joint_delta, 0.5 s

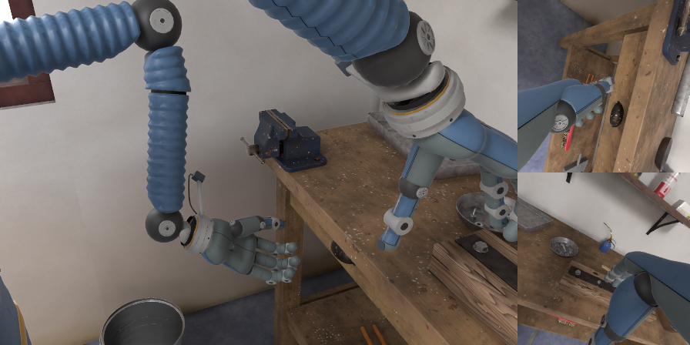R joints 139 -6 17 82 -39 -25 46, 835 -75 385, 0 0 -100, 100 0 0, 154, tips 26 -17 196, 37 167 199, 7 168 200, -22 168 194. L joints 100 20 14 113 -9 71 122, 725 275 100, 91 -41 5, -25 -47 85, 0, tips 106 -152 127, 41 -130 168, 9 -136 177, -24 -126 169. Torso joints 275. Camera 447 -559 798, 19 85 -50, 98 -22 -1

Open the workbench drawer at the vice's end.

R501501503499501495498500 L421474589329575403555500t500500501i500501500m500500500r500500500 T499
